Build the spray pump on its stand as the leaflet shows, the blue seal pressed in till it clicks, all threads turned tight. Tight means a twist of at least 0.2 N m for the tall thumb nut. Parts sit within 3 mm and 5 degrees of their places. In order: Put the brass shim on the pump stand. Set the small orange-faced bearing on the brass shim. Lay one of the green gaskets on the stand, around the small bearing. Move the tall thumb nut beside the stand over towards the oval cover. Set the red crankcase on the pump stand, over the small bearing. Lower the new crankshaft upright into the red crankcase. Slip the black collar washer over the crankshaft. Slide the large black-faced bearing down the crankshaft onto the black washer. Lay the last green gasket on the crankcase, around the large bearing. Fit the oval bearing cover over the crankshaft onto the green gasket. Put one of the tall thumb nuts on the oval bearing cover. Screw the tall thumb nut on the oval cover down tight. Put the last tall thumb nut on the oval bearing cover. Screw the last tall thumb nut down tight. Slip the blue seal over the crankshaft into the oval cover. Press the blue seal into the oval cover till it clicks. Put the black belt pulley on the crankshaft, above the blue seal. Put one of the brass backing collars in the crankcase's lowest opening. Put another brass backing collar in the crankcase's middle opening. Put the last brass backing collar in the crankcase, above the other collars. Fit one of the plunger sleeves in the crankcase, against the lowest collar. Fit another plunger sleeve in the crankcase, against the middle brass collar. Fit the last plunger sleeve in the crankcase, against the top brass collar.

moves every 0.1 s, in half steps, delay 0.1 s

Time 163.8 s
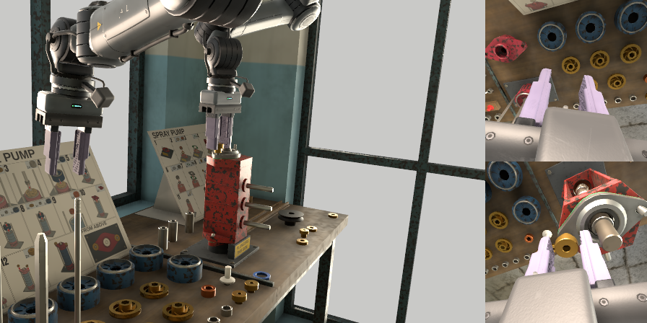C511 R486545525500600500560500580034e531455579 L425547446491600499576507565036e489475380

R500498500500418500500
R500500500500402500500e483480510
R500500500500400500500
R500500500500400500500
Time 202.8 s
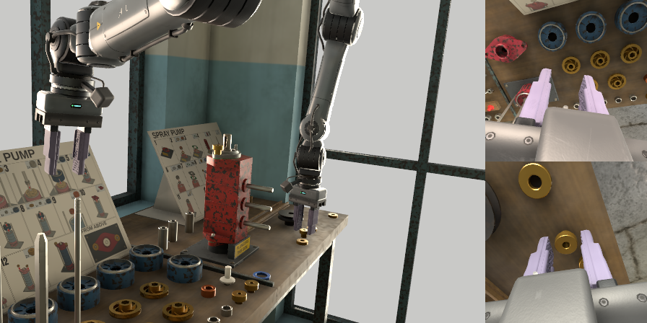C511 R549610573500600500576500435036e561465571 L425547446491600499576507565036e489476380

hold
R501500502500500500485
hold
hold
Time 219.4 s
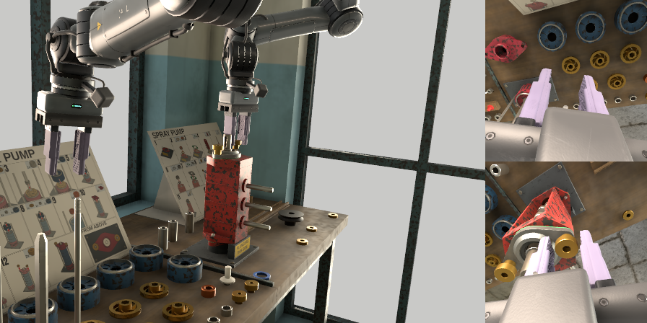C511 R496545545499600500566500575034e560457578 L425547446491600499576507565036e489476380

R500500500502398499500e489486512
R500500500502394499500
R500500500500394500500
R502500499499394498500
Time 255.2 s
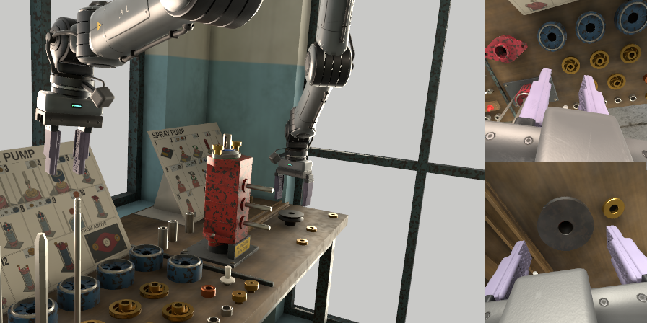C511 R542595601500600499576499435092e546492525 L425547446491600499576507565036e489476380

hold
R500524500
R500546500
R501550502
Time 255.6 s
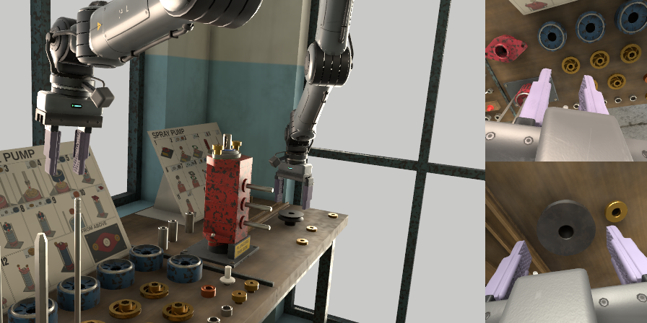C511 R542601601500600500576499435092e546491529 L425547446491600499576507565036e489476380

R501544502
R501534502
R500524500
hold
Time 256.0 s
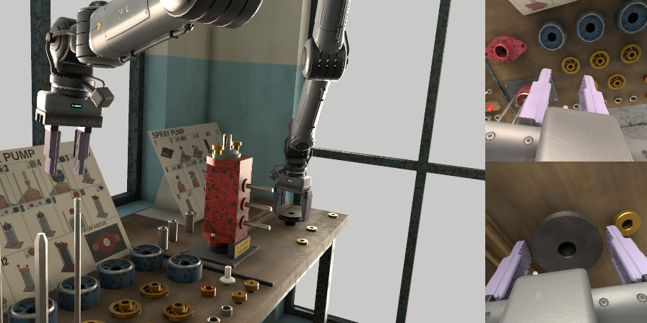C511 R542609602500600500576500435092e545489539 L425547446491600499576507565036e489476380

R502504499
hold
R500500500501502502480
hold
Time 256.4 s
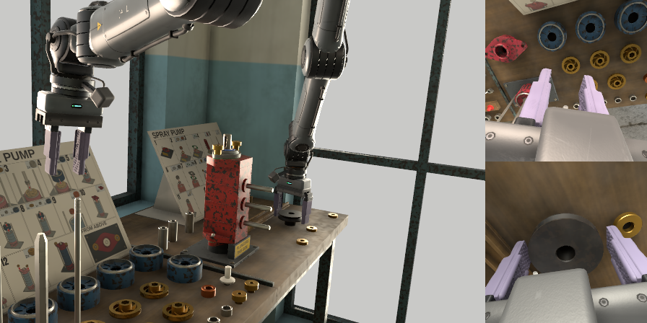C511 R542609602500600500576500435092e545488539 L425547447491600499576507565036e489476380

R499500498500500500500
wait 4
R500500500500500500490
hold
hold
R500470500
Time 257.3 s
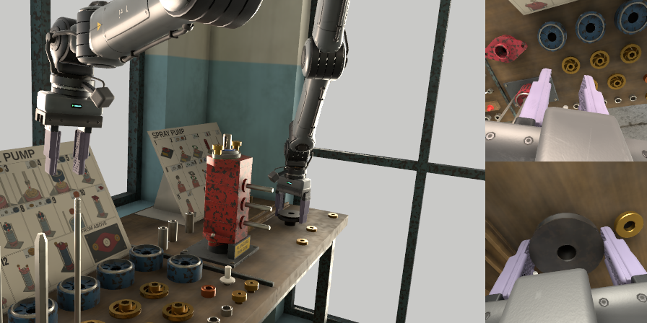C511 R542609601500600500576500435079e545489539 L425547446491600499576507565036e489476380

R499440498
R494420487500498500500
R488404479500496500500
R481396469501496502500
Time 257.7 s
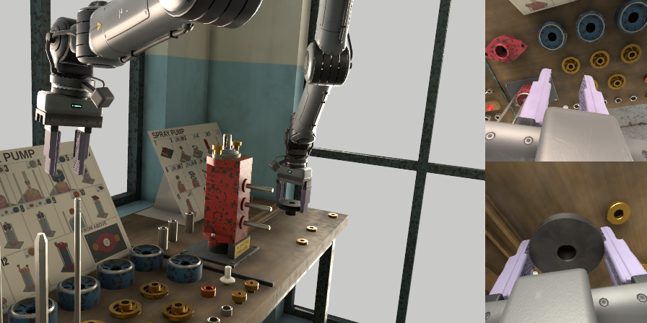C511 R541598600500600500576500435079e546492525 L425547446491600499576507565036e489476380

R473398458501494502500
R467402450498494501500
R462406443498494501500
R459410438501492502500
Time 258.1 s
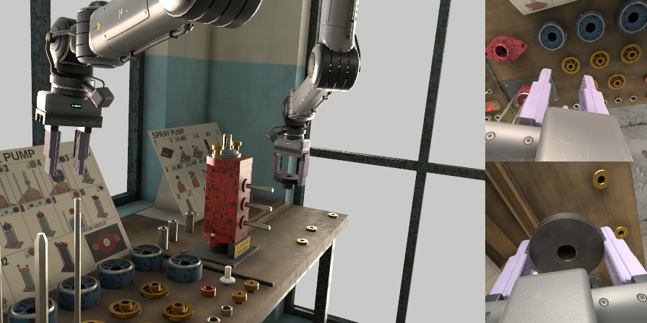C511 R536575591499600501579501439079e546494505 L425547446491600499576507565036e489476380

R456414433501492502500
R452418431498492501500
R448422429498490501500
R446424428501488502500
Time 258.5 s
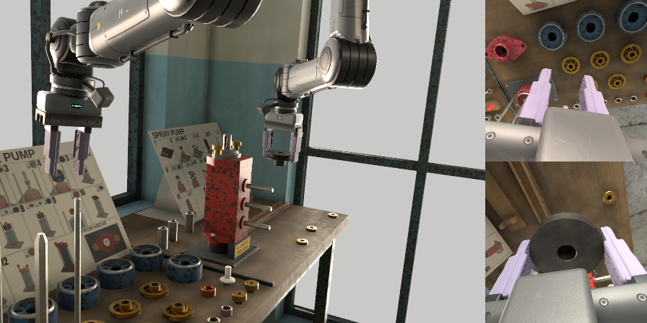C511 R525554575498600501583502444079e553491487 L425547446491600499576507565036e489476380

R446428423501488502500e552482466
R443432423500488500500e553484482
R439434423500486500500e554488501
R436436423498482501500e552494517
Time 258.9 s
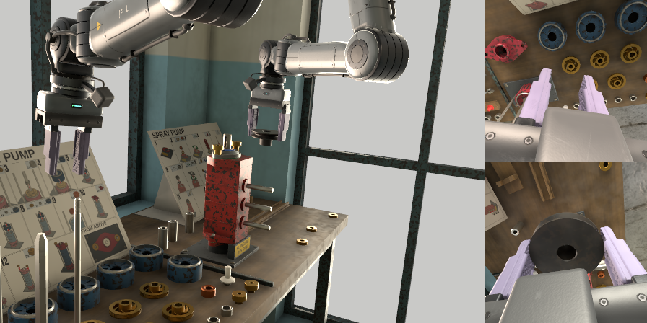C511 R515540561498600502587503451079e563488482 L425547446491600499576507565036e489476380

R435442421497480500500e539498531
R434448424499478498500e522504538
R433458430499474498500e502510540
R442476443496474498500
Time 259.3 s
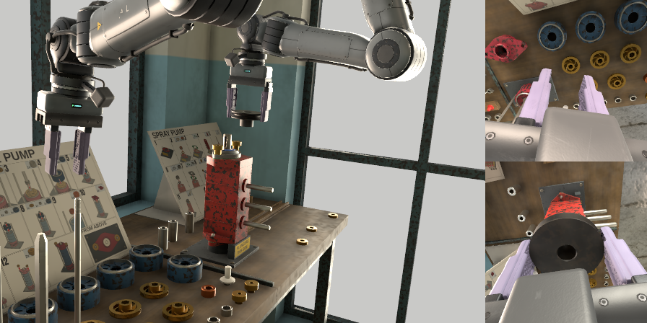C511 R500527544498600502593502464079e573487489 L425547446491600499576507565036e489476380

R459500463496478498500
R476516480499484498500
R491516491
R497510500
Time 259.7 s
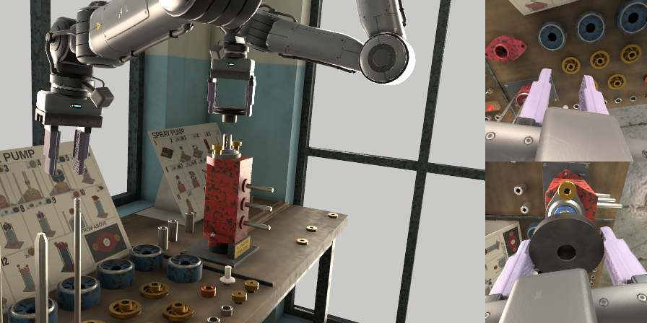C511 R491526535500600500598500480079e570489494 L425547446491600499576507565036e489476380

hold
hold
R501498502
hold
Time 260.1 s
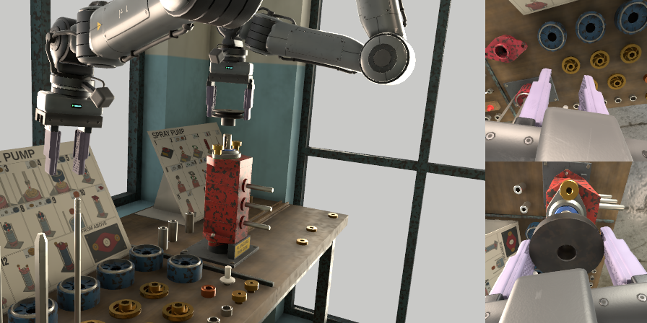C511 R491527535500600500598500480079e570489494 L425547446491600499576507565036e489476380

R500506500
R500524500
R501534502
R501528502
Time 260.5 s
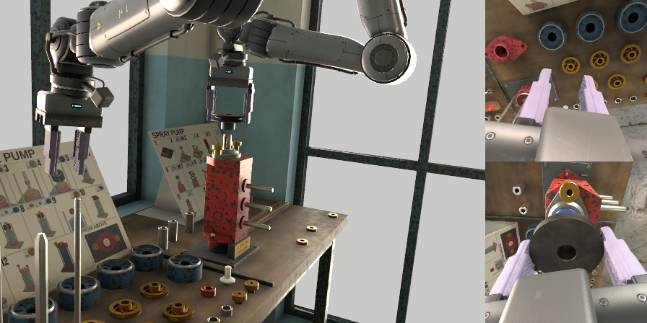C511 R491531535500600500598500480079e571489494 L425547446491600499576507565036e489476380

R500514500
R500504500
R500500500
hold
hold
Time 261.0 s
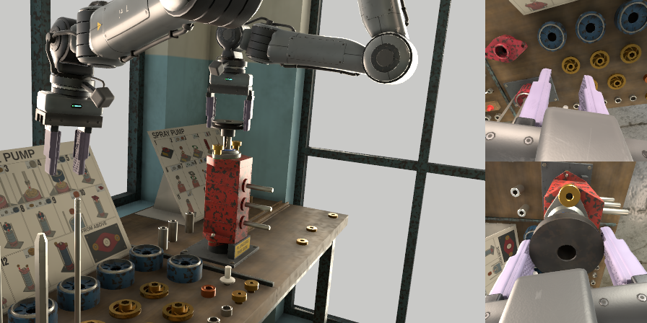C511 R491534535500600500598500480079e572489494 L425547446491600499576507565036e489476380

R500520500
R500540500
R500538500
R500524500
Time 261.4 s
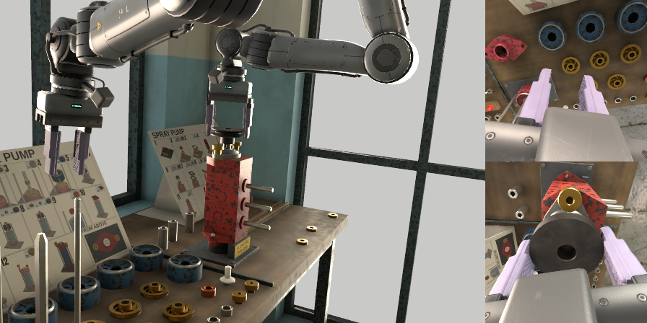C511 R491540535500600500598500480079e572488495 L425547446491600499576507565036e489476380

R500512500
hold
hold
R500502500500500500513
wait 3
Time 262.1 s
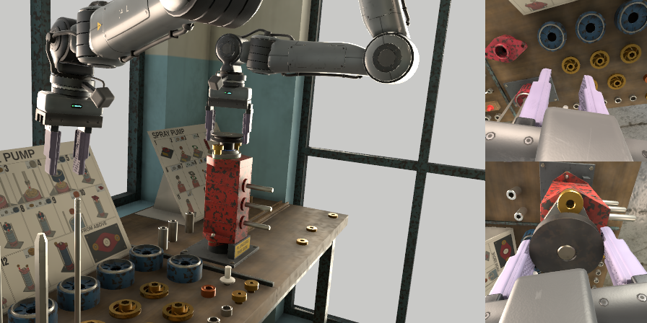C511 R491542535500600500598500480079e573488495 L425547446491600499576507565036e489476380

hold
R500500500
R500482500
R500452500
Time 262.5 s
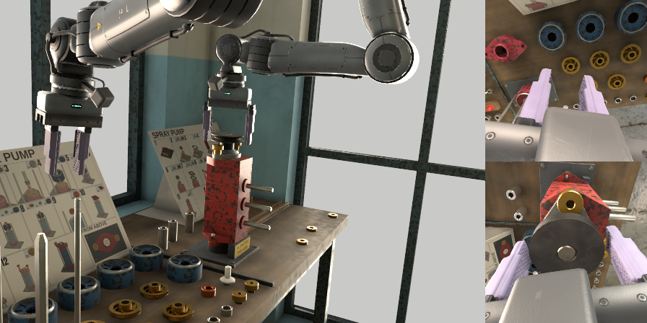C511 R491542535500600500598500480092e573488495 L425547446491600499576507565036e489476380

R500438500
R500442500
R500460500
R500482500
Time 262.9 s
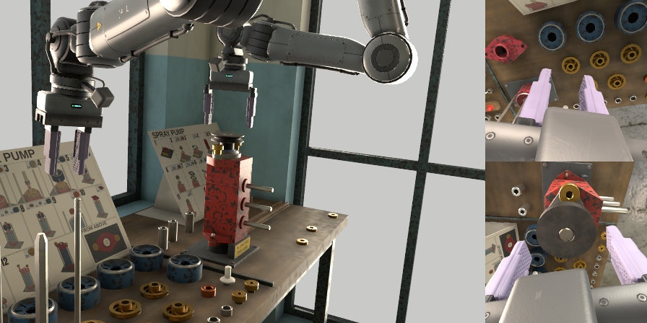C511 R491531535500600500598500480092e571489494 L425547446491600499576507565036e489476380

hold
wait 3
R498500501
hold
R498500501
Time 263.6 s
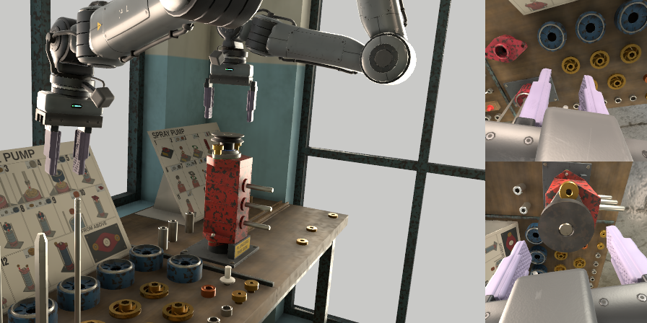C511 R491529535500600500598500480092e571489495 L425547446491600499576507565036e489476380

hold
hold
B500499500
B503492500
B508480500
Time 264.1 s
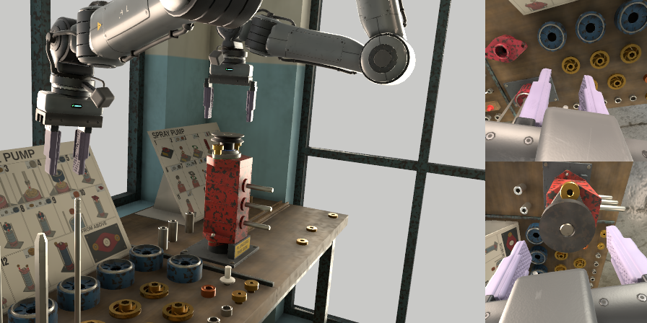C511 R491529535500600500598500480092e571489495 L425547447491600499576508565036e489476380

B513466500
B517455500
B519449501
B520447501
